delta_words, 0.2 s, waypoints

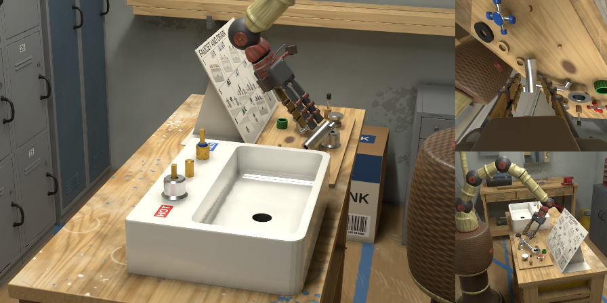R 216 652 1855, 60 80 -3, -44 36 82, 48. Base. Camera 1606, 1 37 93, 100 -2 0

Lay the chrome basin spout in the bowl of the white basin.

R right 20 down 25 B500501500
